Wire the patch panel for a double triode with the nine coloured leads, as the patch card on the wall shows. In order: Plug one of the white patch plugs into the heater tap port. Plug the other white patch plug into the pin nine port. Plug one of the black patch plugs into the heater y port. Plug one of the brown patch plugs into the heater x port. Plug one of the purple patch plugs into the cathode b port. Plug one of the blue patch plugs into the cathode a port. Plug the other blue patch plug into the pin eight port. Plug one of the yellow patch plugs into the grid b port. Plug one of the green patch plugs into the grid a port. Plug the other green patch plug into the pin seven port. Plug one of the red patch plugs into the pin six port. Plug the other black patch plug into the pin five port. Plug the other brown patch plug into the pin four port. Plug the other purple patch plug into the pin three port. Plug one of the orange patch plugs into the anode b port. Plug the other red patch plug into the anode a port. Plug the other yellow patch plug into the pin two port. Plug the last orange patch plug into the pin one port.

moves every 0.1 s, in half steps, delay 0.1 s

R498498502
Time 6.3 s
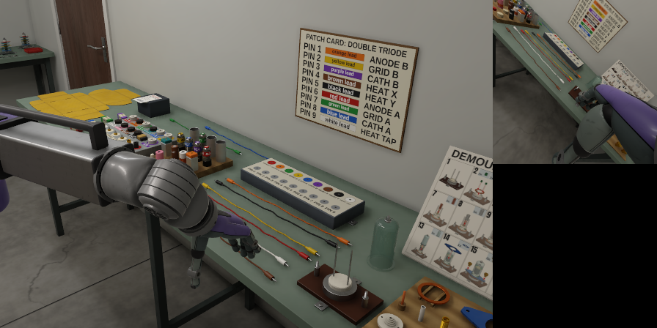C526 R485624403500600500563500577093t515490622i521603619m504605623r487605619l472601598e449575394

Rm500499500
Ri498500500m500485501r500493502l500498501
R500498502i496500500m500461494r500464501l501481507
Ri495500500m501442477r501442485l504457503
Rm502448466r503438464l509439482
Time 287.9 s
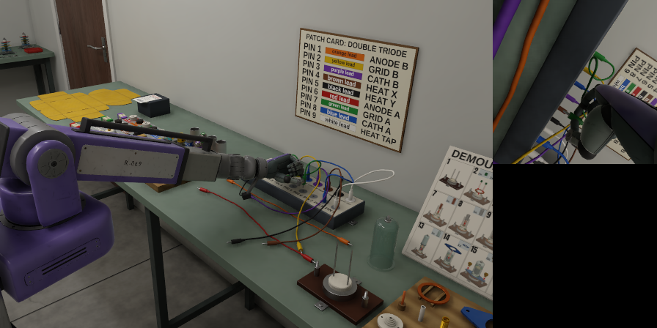C526 R544658545589517458542504591000t517537604i519558603m507532570r492529564l483531556e472634524

R500500498
hold
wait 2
R506498490
R512498482
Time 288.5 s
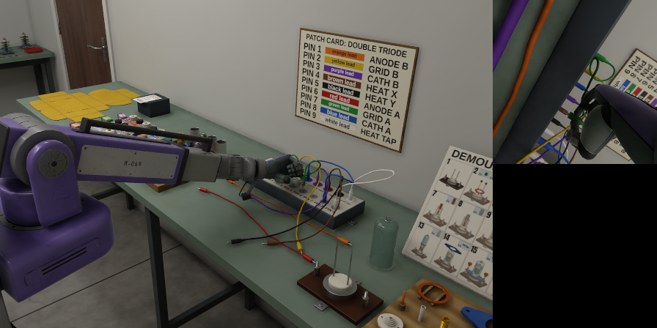C526 R544658545589517458542504591000t517537604i519558603m507532570r492529564l483531556e472635524

R519500476
R523500473
R523498473
R519498474
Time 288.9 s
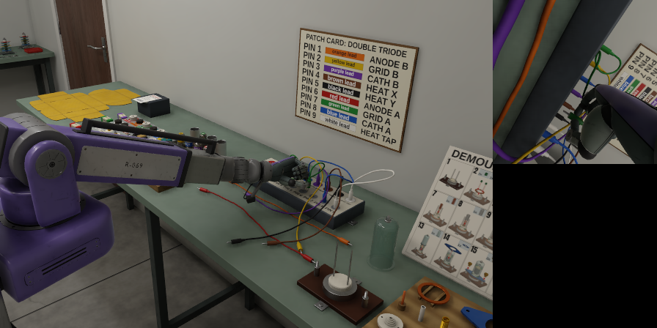C526 R548658541589517458542504591000t517537604i519558603m507532570r492529564l483531556e475635521

R516498478
R512498482
R508498488
hold
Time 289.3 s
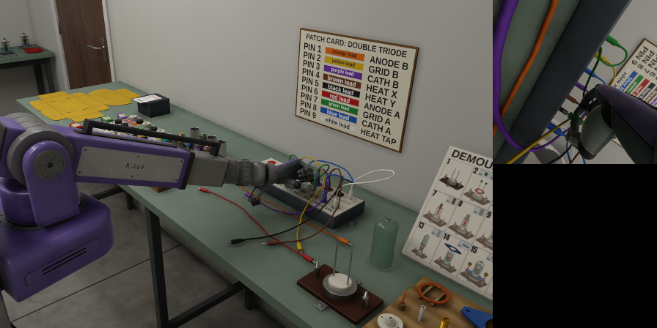C526 R551658537589517458542504591000t517537604i519558603m507532570r492529564l483531556e478635517

hold
hold
R500504498506500496500
R500510498512500494500
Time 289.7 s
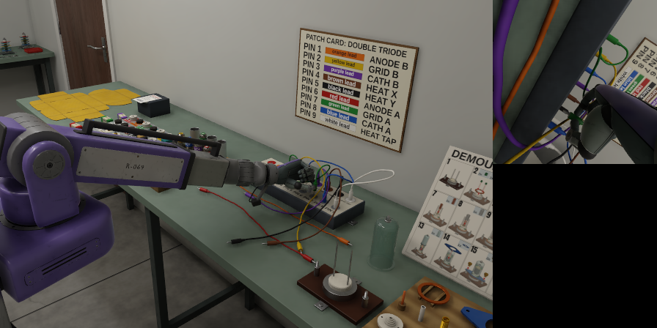C526 R551658537589517458542504591000t517537604i519558603m507532570r492529564l483531556e478635517

R500510498510500496500
R498508500
R498504500
R500504498
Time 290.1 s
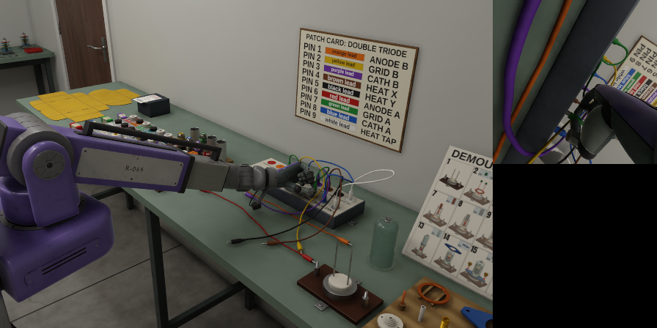C526 R551660537590518459542498591000t517537604i519558603m507532570r492529564l483531556e478638516

R500502498
hold
hold
hold
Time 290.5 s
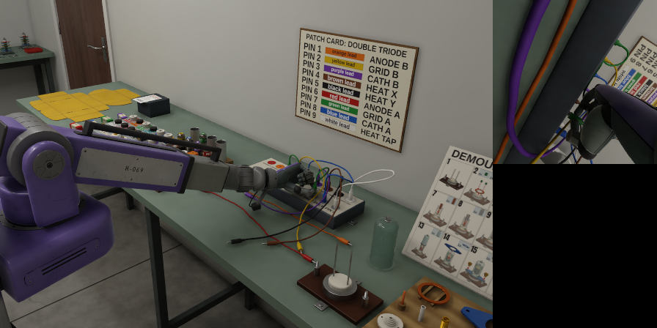C526 R551661537590518459542498591000t517537604i519558603m507532570r492529564l483531556e478638516

Rt502514492i502489493m500501503r499501501l501500503
R498502500t504523484i505481485m500501504l501500504
Rt506528476i506475477m500500502r499500500l501500503
Ri503476478m500500499r500500498l501500501
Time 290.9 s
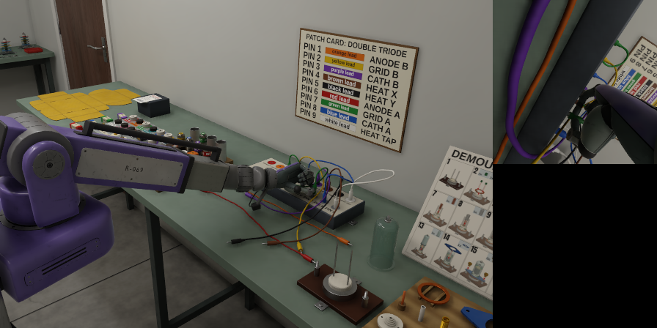C526 R551661537590518459542498591000t516539604i521557603m507533573r492530566l483531558e478638516

R498504498502500502500t507528475l501500499
R500506498502500504500m500500498
R500508500502500506500i506476478
R502510500504500508500
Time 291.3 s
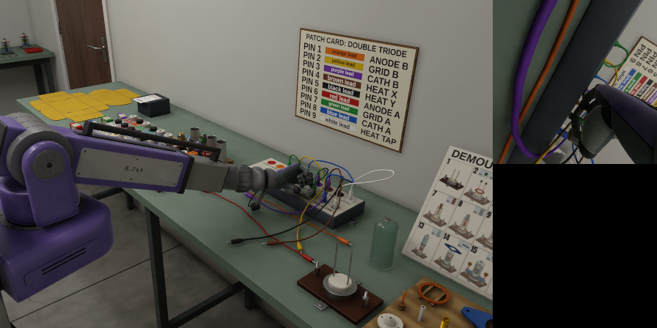C526 R550662537589519460542498591000t516540604i519558603m507533571r492529565l483530557e478638516

R502512500504500508500
R500510498504500506500
R500512500502500506500
R502514500
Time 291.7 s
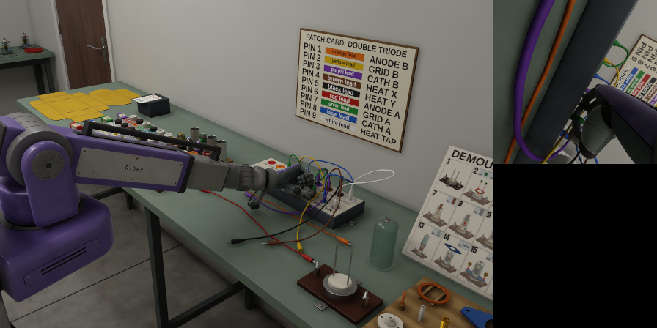C526 R550663537588525460542497591000t515540604i519558603m507533571r492529564l483530557e478638516

R502516498
R502518498
hold
R502510500
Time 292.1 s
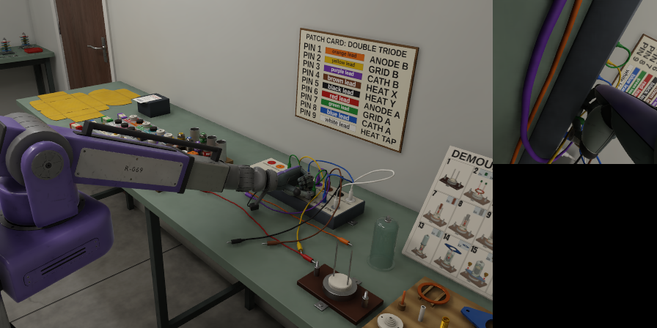C526 R550665537588526460542498591000t514540604i519558603m507533571r492529564l483530557e479638516

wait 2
R502506500t508525478i506477480m500500501r499500500l500500501
R502502500t506515488i503485489m500501504r499500504l500500505
Rt504500498i500499499m500500510r499500506l500501511
Rt503490501i499508502m500502509r499502511l500501509
R502502498t503488502i498510502
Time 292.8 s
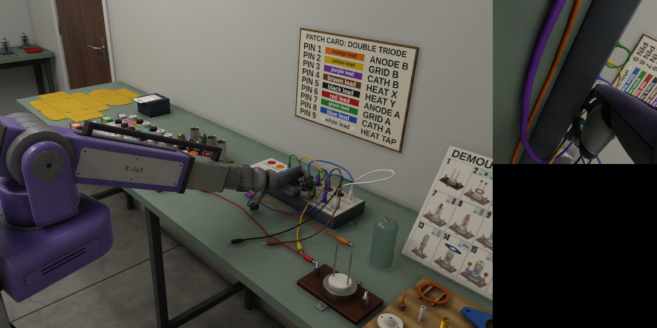C526 R550665537588526460542498591000t514539604i519558603m507533575r492529569l482530561e479638516

Rt502488502i498510502m500501503r500502506
Rt501496500i499504501m499501503l500501502
R498496500l500501504
R490482504t500502499i500499500m500501503
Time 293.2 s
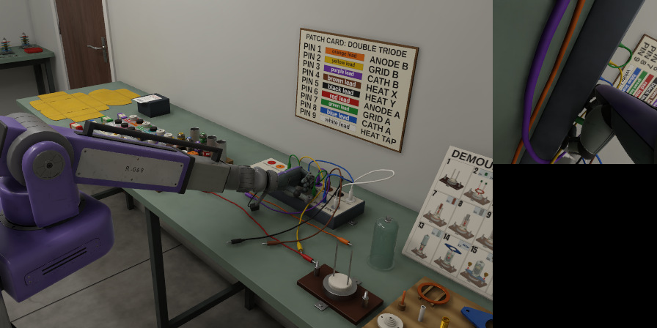C526 R551665537588526460542498591009t518527605i517568605m507534582r491531578l482531567e479638516

R476464509504498502500m500501503
R452448519514494512500m500501503
R429446524523490527500i500499500m500501503
R419462528531490541500
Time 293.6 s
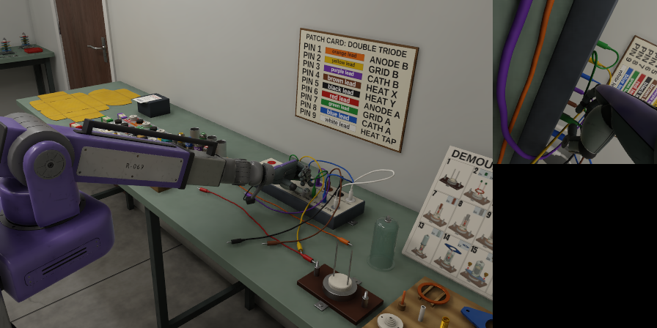C526 R546659539588530463540496591008t518529604i518567605m506535585r491532579l482532570e475632516

R419484528535490551500
R421496526535494557500
R425500522531498557500
R424504520527502559500
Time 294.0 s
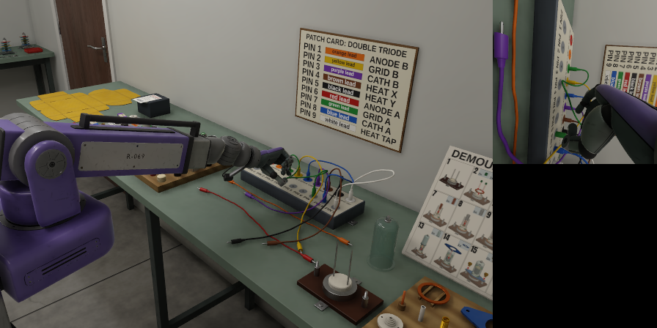C526 R529656545574563478538488592007t518529604i518567605m507536587r491532579l482532570e466617513

R414506520525504567500
R403504522522508575500
R396500520516512578500
R390500518510514576500
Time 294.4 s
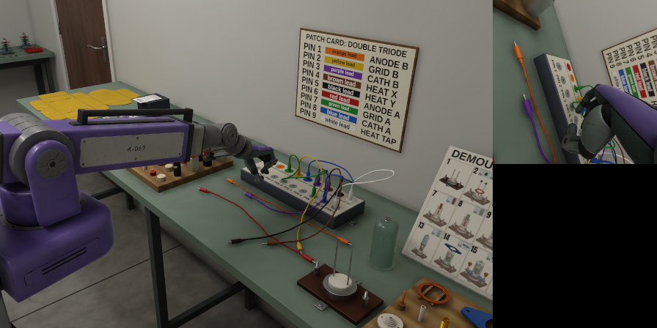C526 R510658550539592489546491588007t518529604i518567605m507536587r491532579l482532570e464607511

R388504513502512570500
R392506512497510562500
R410512508493506546500
R432514506491502530500
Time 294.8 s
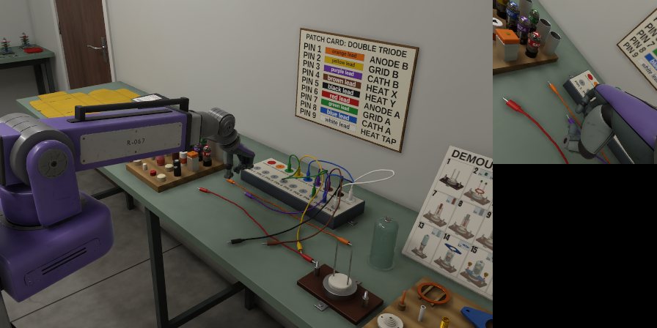C526 R486659553492599491553512584007t518529604i518567605m507536587r491532579l482532570e462602514

R464510501494500516500
hold
hold
hold
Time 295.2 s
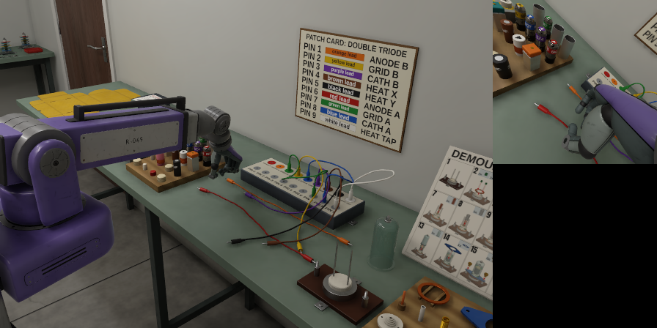C526 R477660554478597487551522583007t518529604i518567605m507536587r491532579l482532570e460602516

hold
R488508506502496500500
R474516515504494498500
R459528527510492494500
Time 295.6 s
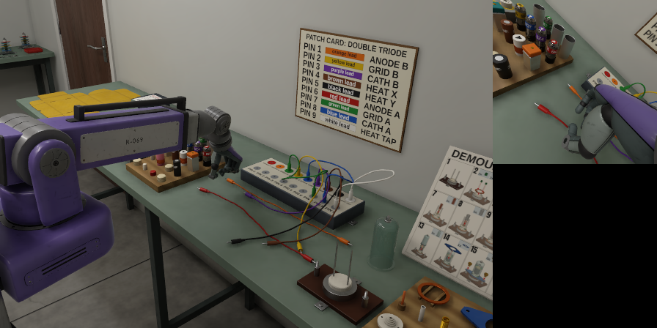C526 R476661555478597488550522583007t518529604i518567605m507536587r491532579l482532570e460603517

R451536535514490492500
R451546531514490492500
R461550523512490494500
R478548510
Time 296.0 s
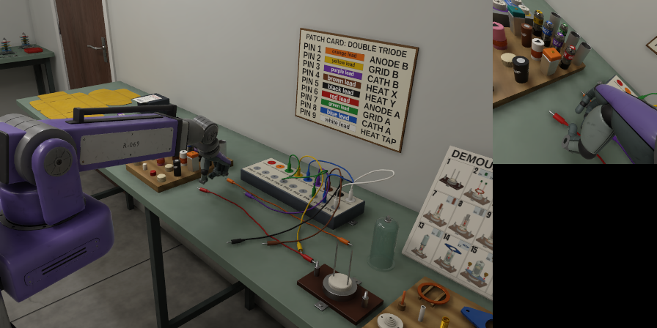C526 R467668561483598494546513588007t518529604i518567605m507536587r491532579l482532570e452610518

R492540502
R498530498
R500520498
R500510498
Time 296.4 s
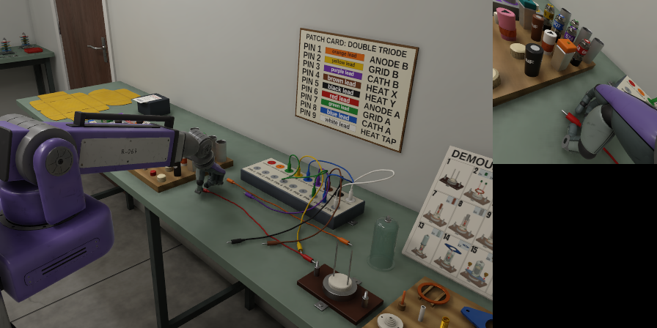C526 R464677563484599496543510589007t518529604i518567605m507536587r491532579l482532570e449617519

hold
hold
R500504498t500500499i500499500
R500506498t500503499i500497499m500500498r500499497l500500499
R500506498t500505498i501495498m500498496r500499496l501499496
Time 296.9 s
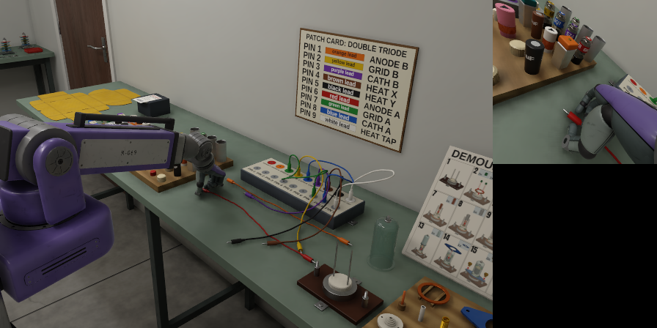C526 R464678563485599496544510589007t518529604i518566605m507536587r491532579l482532570e450618519

Rt501505498i501495499m500498496l502499496
Rt500505498m500498496r500499496l502499496
Rt500504499i500497500m500498496r500499496l501500496
Rt500504500i500497500m500498496r500499496l501499496
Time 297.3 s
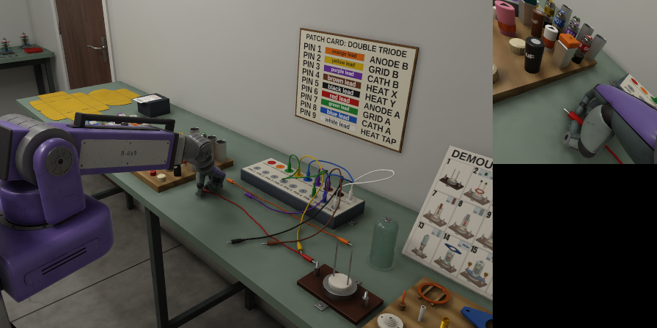C526 R464679563484599496544510589000t518534602i519560602m507534582r492531575l483531566e450619519

Rm500499496r500499496l501499496
Rt500504499i500496499m500499496r500499496l501500496
Rt501505499i501496499m500499496r500499496
R500498498i501495499m500499496r500499496
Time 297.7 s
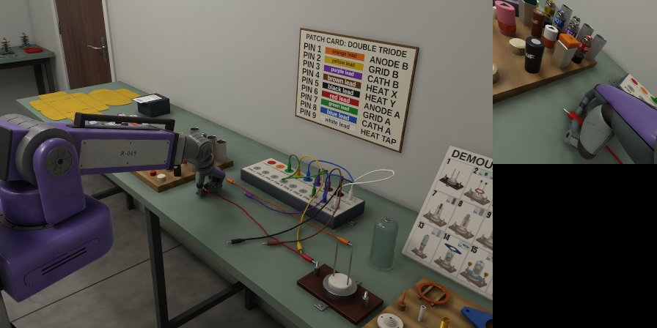C526 R464679563484599496544510589000t518536603i519559603m507532578r492529571l484530561e450619519

R500496498i501495498m500499496r500499496l500500498
R500494498t500505498m500500497r500500496
R502490498
R502482498t500506497i501495497m500501498r500500497
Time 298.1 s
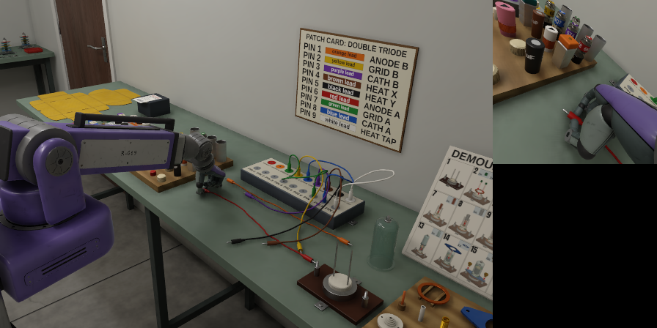C526 R464678563484599496544510589000t518537604i519558603m507531573r492528567l484530557e449619519

R500478498
R500474498
R500472500
R500474500
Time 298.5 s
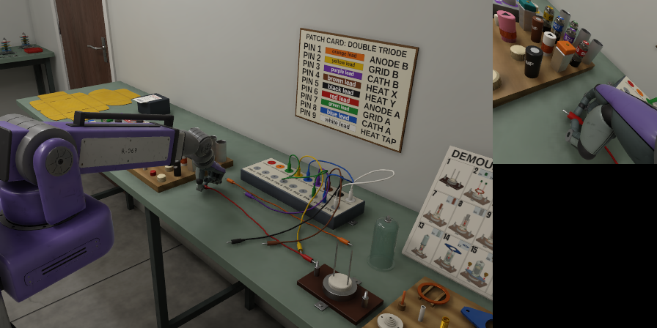C526 R464675563485599496543510589000t517537603i519558603m507532571r492528565l484530557e449615518

R500480498
hold
hold
hold
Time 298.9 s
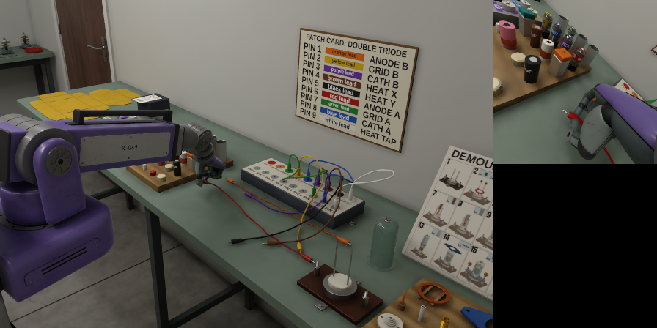C526 R464671563485599496544510589000t517537603i519558603m507532571r492528565l484530557e449612518

R506482504502498494500
R514466510506496484500
R530454519509494474500
R541450527509490464500
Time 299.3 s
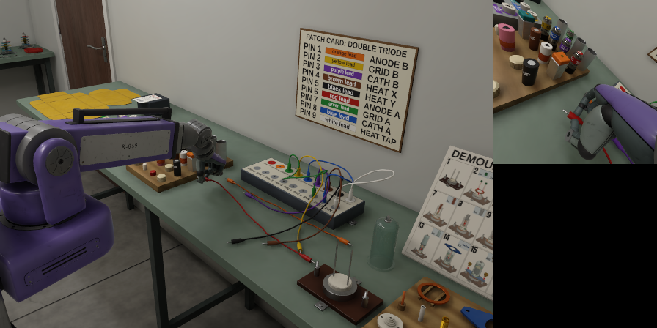C526 R466668564489599498543507590000t517537603i519558603m507532571r492528565l484530557e449610518

R547446533509488456500
R549448533507488448500
R547450527503488444500
R548454519499490442500
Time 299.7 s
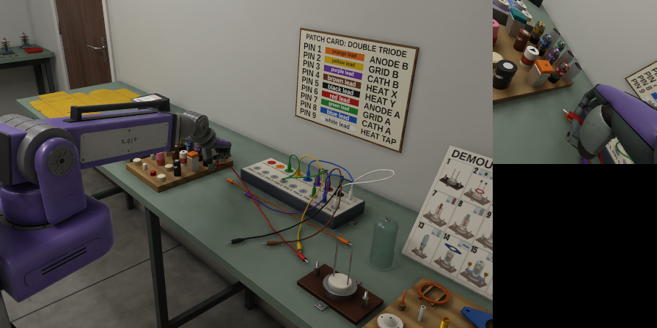C526 R476657570518598503535490593000t517537603i519558603m507532571r492528565l484530557e447605521

R546460509493492442500
R546464499491494442500
R548468489487498442500
R548474483483502442500
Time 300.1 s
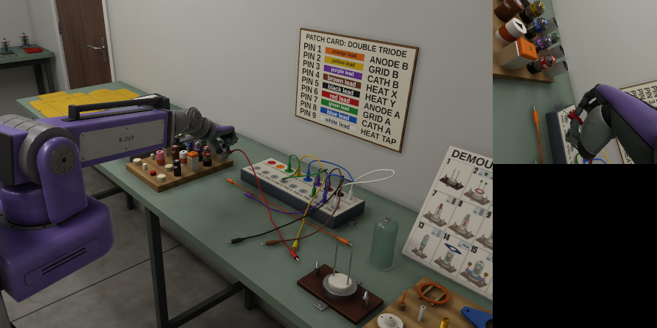C526 R487648573555584503524482595000t517537604i519558603m507532571r492528565l484530557e443605523

R550478479479504444500
R555480475475508445500
R563484473473512447500
R571486474473516449500
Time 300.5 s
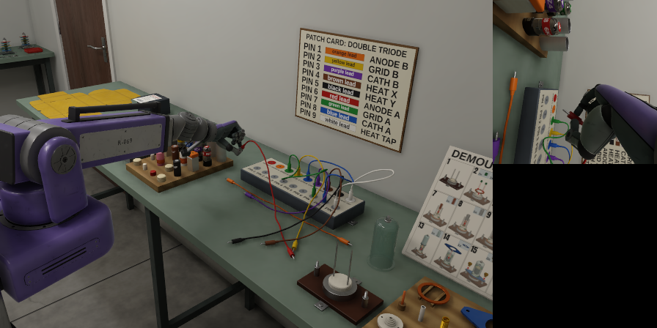C526 R498643569582557492519487597000t517537604i519558603m507532571r492528565l484530557e442609524

R577490472473520455500
R579494472475520463500
R579496468481520474500t502506497i501495498m500500499r500500497
R579500464488520482500
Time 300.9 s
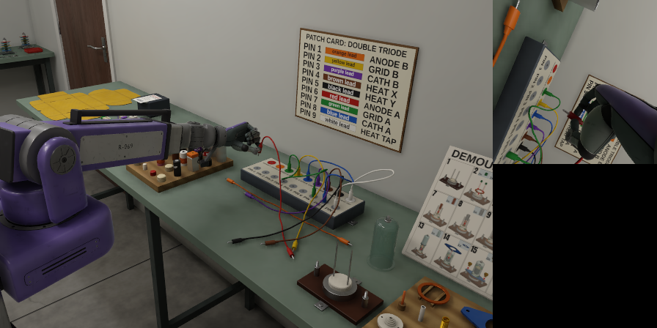C526 R513640564593526474528498596000t517537603i519558603m507532571r492528565l484530557e447616529

R579504460496518490500
R577508458500516496500
R571514454500514498500
R567522449500514500500
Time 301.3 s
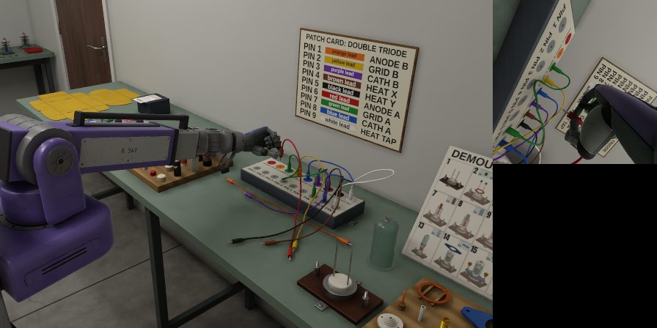C526 R529640556591517461539499592000t518537604i520558604m507532570r492528564l483530556e459620530

R563532449500514500500
R555540455500512500500
R537546471498508502500
R518544484496504504500
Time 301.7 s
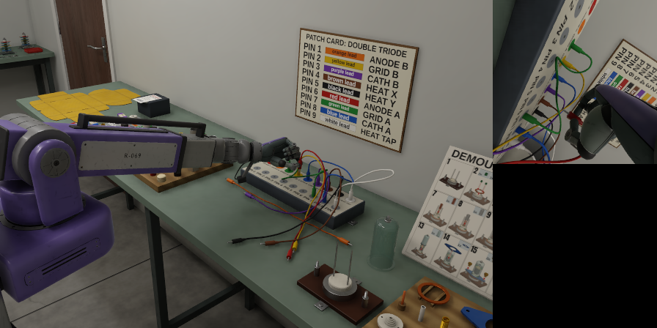C526 R542646547587517453548499588000t518537604i520558604m507532570r492528564l483530556e470626527

R504528494
hold
hold
hold
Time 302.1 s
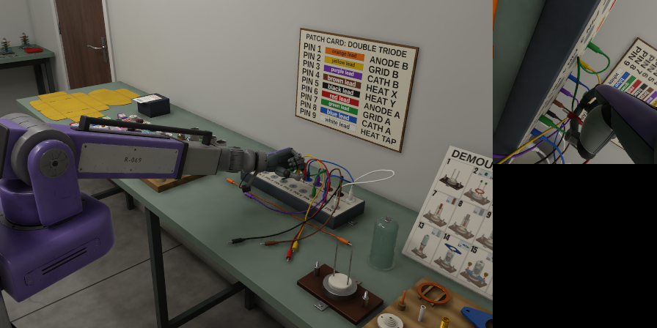C526 R544653545586517451549502587000t518537604i520558604m507532570r492528564l483530556e472631527

R500516496
R502534496
R502534496
R500522498
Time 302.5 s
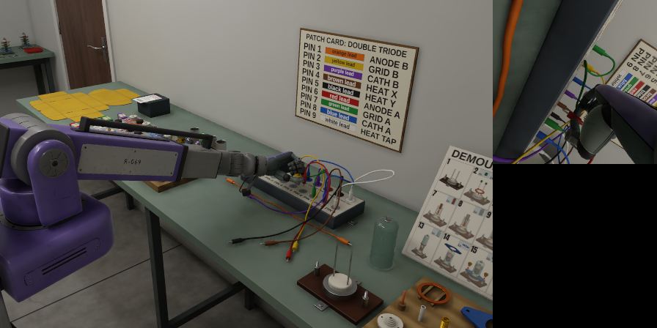C526 R544657544586517451549502587000t518537604i520558604m507532570r492528564l483530556e473634527

R500512498
R500508498
R500506498
R500504498
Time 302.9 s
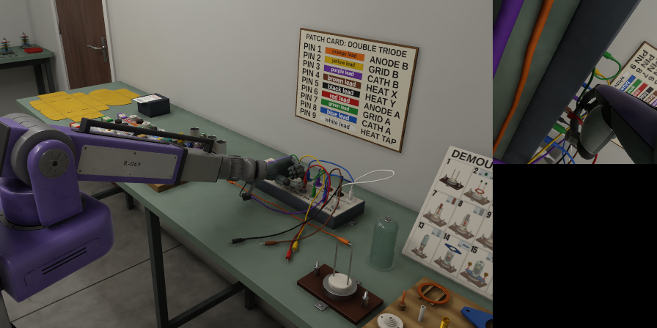C526 R544660544586517451549502587000t518537604i520558604m507532570r492528564l483530556e473637527

hold
hold
hold
R498500498t501513493i502488492m500500502r499501500l500501503
R496502500t503522485i504480484m500501503r499501501
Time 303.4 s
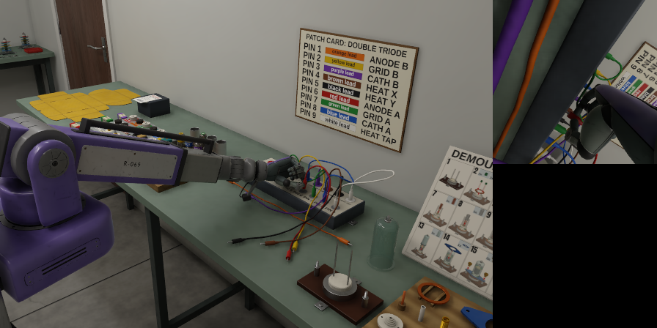C526 R544660544586517451549502587000t518537604i520558604m507532570r492528564l483530556e473637527

Rt504528477i506475477m500500502r499501499
R498500500t505528476m500501500l501500500
R498504498502500502500m500500498r500500497
R498506498504500504500t505528475
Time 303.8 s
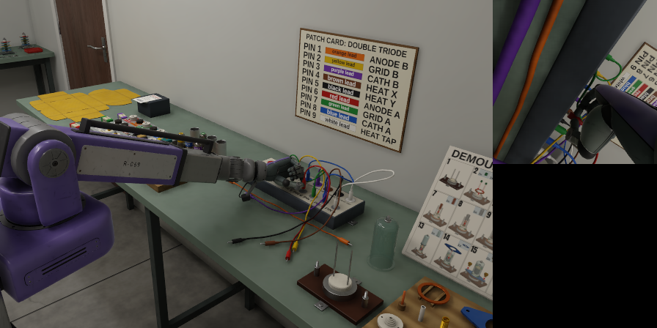C526 R544661545586517451549502587000t518538604i519556603m507533572r492529566l483531558e472637527

R500510498504500506500t505528475
R500510500504500508500
R502510500504500508500
R500510498504500508500
